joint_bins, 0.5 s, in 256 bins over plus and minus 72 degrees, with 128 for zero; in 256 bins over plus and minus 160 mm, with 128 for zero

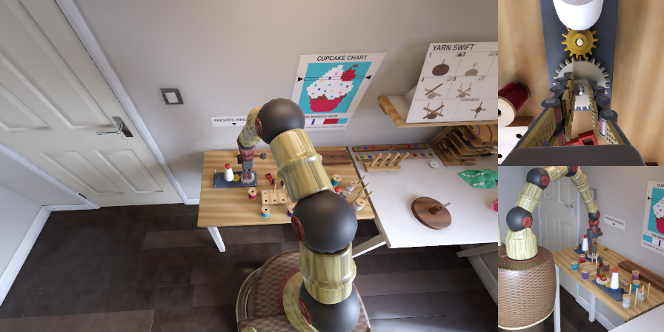R joints -11 35 32 81 0 32 -76, 632 122 51, 0 0 -100, 100 -5 0, 17. Torso joints 297. Base. Camera 51 185 977, 57 -7 -82, -12 -99 0

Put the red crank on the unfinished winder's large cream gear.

128 128 128 128 128 128 128 57 128 128 128 128
